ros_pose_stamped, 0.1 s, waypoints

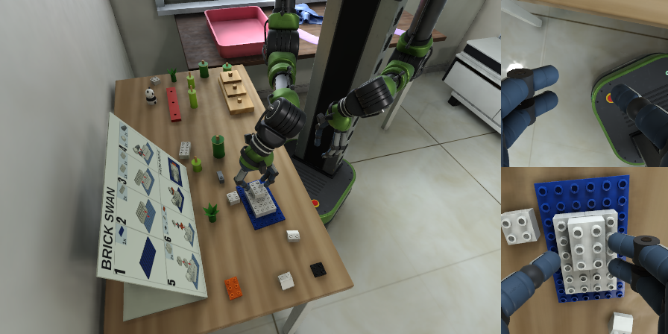R 591 57 823, -4 0 -100, -86 50 4, 38, tips 0 -28 145, 12 27 146, -12 27 146. L 347 144 830, 27 -8 -96, -52 -85 -8, 42, tips 0 30 146, 12 -29 147, -12 -29 147. Base. Camera 994 326 1464, -53 -38 -76, -61 80 2
right_pose: {position: {x: 0.5907, y: 0.0571, z: 0.8229}, orientation: {x: 0.497, y: -0.867, z: -0.013, w: 0.018}}
right_gripper: {position: 0.0378}
right_thumb: {thumb_x: 0.0000, thumb_y: -0.0281, thumb_z: 0.1446}
right_index: {index_x: 0.0115, index_y: 0.0269, index_z: 0.1463}
right_middle: {middle_x: -0.0115, middle_y: 0.0266, middle_z: 0.1465}
left_pose: {position: {x: 0.3471, y: 0.1436, z: 0.8301}, orientation: {x: 0.952, y: -0.272, z: 0.142, w: 0.001}}
left_gripper: {position: 0.0421}
left_thumb: {thumb_x: 0.0000, thumb_y: 0.0302, thumb_z: 0.1456}
left_index: {index_x: 0.0115, index_y: -0.0289, index_z: 0.1467}
left_middle: {middle_x: -0.0115, middle_y: -0.0291, middle_z: 0.1466}
base: {forward: 0.0000, left: 0.0000, turn_left: 0.000}

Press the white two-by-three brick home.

right_pose: {position: {x: 0.6020, y: 0.0504, z: 0.8241}, orientation: {x: 0.497, y: -0.868, z: -0.016, w: 0.015}}
right_gripper: {position: 0.0418}
right_thumb: {thumb_x: 0.0000, thumb_y: -0.0302, thumb_z: 0.1452}
right_index: {index_x: 0.0115, index_y: 0.0292, index_z: 0.1462}
right_middle: {middle_x: -0.0115, middle_y: 0.0289, middle_z: 0.1464}
left_pose: {position: {x: 0.3476, y: 0.1433, z: 0.8298}, orientation: {x: 0.952, y: -0.272, z: 0.142, w: 0.001}}
left_gripper: {position: 0.0433}
left_thumb: {thumb_x: 0.0000, thumb_y: 0.0303, thumb_z: 0.1456}
left_index: {index_x: 0.0115, index_y: -0.0291, index_z: 0.1465}
left_middle: {middle_x: -0.0115, middle_y: -0.0288, middle_z: 0.1466}
base: {forward: 0.0001, left: 0.0002, turn_left: 0.000}
